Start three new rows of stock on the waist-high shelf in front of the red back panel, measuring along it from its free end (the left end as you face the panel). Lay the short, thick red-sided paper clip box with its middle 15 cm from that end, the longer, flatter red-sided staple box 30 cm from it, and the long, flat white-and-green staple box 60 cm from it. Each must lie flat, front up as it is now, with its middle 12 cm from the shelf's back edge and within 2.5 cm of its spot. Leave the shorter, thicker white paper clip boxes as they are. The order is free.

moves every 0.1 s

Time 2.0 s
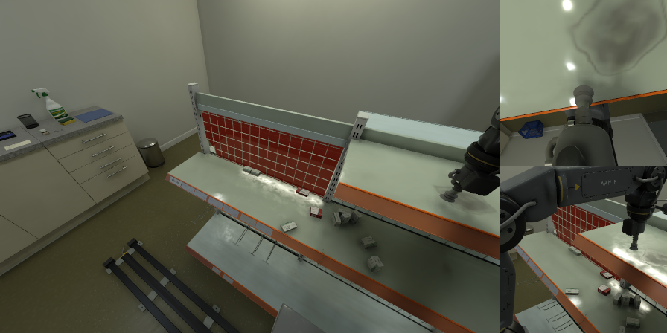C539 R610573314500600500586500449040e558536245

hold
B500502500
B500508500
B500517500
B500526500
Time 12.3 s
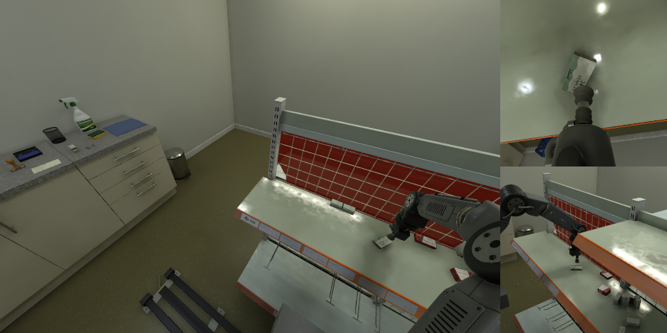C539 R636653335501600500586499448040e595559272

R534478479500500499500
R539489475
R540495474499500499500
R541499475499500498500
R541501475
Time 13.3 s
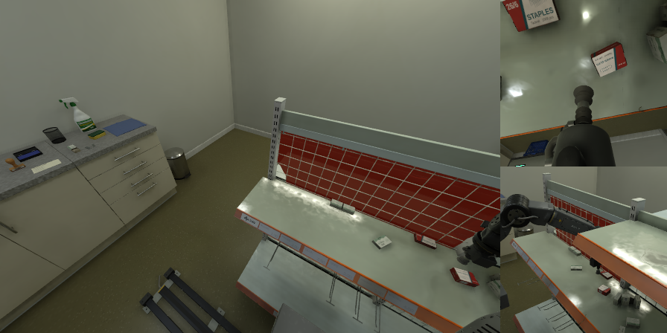C539 R675648311505600499585496448040e608566263

hold
hold
hold
R506505496500500500460
R513511492
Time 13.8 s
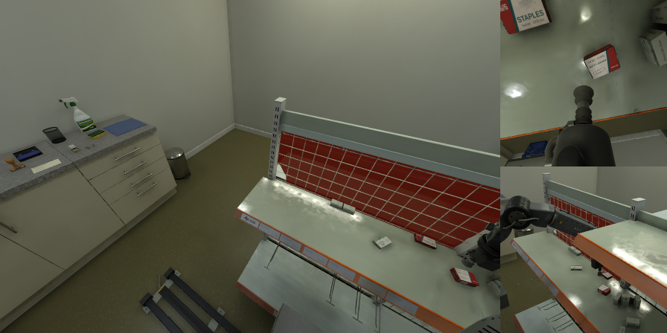C539 R678649309505600499585495448040e609567262

R517519490
R517526491
R512527494
R506524497e509513499
R502518499e506509499
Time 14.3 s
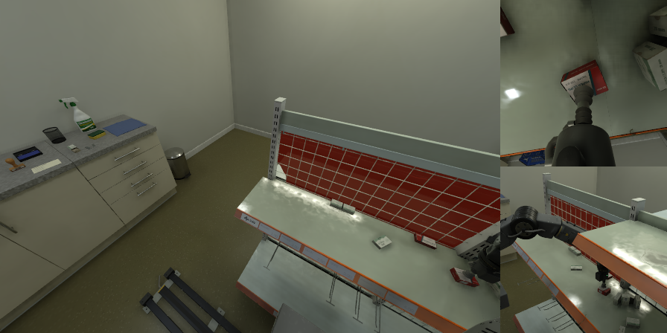C539 R685662306505600499585496448000e616575262

R501512500e503505500
R499502500e500500500
R498494500e498496499
R498481501e494490498
R495472503e491486498
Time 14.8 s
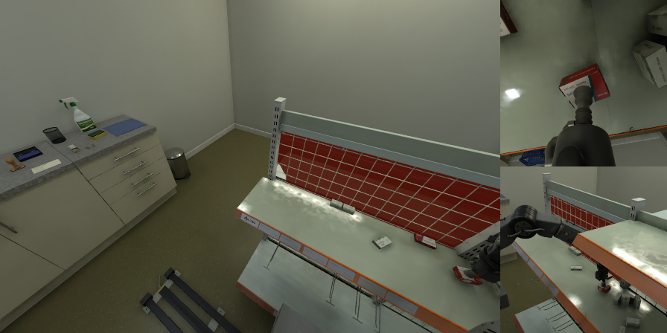C539 R684658306505600499585495448000e615575262

R488473507
R483480510
R487489508
hold
hold
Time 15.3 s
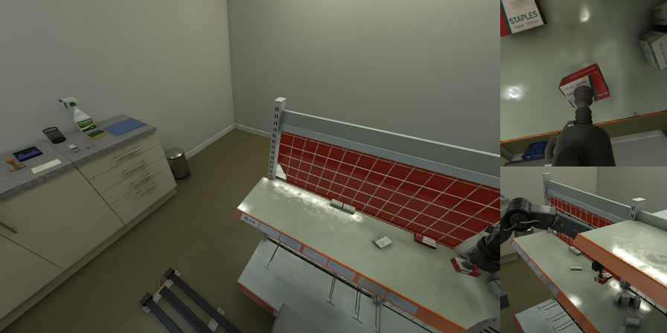C539 R678651309505600499585495448000e610568262

hold
R491500506
R480500512
R469500519
R461499524500500501500
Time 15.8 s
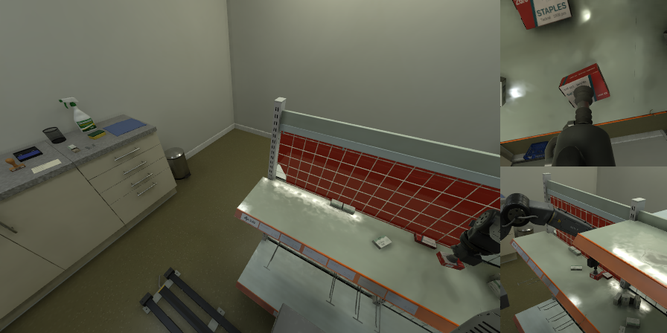C539 R668651315505600499585495448000e607565264

R457500527
R456500527
R456500527
R456499527500500501500
R456500527
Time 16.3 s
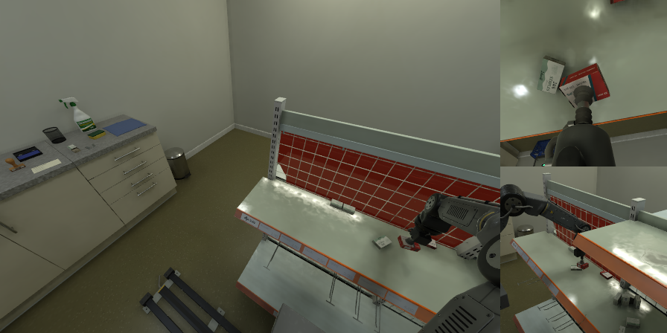C539 R643651330504600499585496448000e596558270

R456500527
R456500527500500501500
R456499527e487498510
R456500527e488499511
R456500528
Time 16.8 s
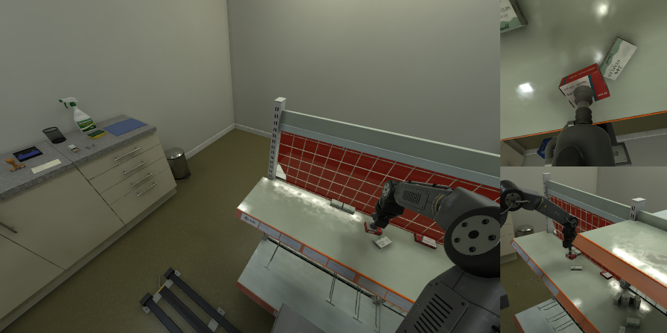C539 R619651345503600499585497448000e588556276

R456500528501500501500
R456500527
R456500527500500501500
R456500527
R456500527
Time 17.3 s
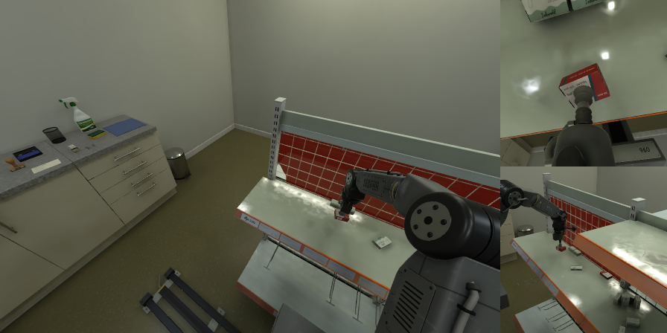C539 R594651360502600499585498448000e579558285

R456500527
R456500527501500501500
R456500527
R456499527
R456500527
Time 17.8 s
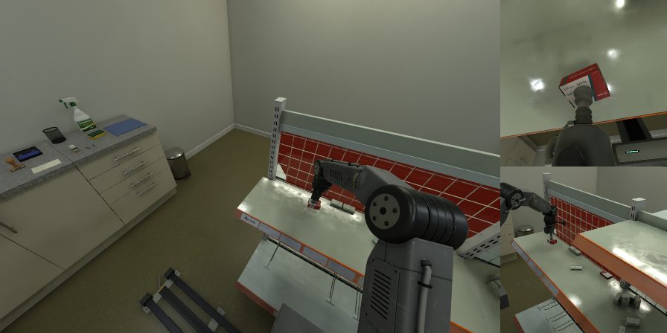C539 R569651375501600500585499448000e570563295

R456500527500500501500
R456500527
R456501527
R457503527
R460510526
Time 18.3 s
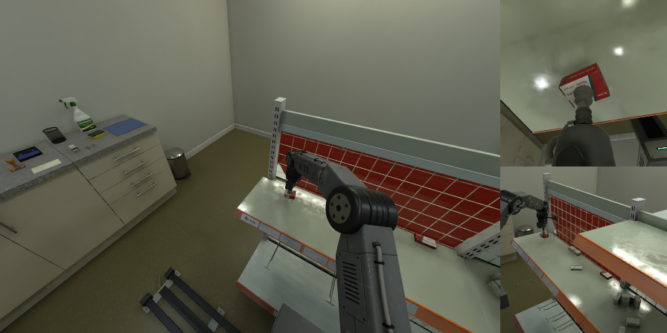C539 R545652389500600500585500448000e558574306

R464518522
R477524513
R491524505
R499518502e503510504
R500512501500500500530
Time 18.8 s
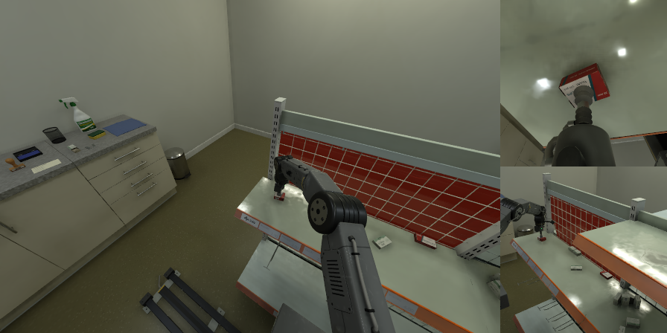C539 R536663394500600500585500448000e552586313

hold
hold
hold
hold
hold
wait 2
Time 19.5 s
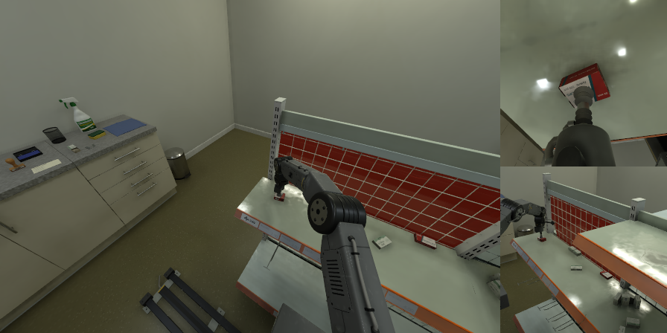C539 R536664394500600500585500448040e552587313

R500489500
R503477499501501500500
R512468495501505500500
R523466490501510501500
R535473485501512501500
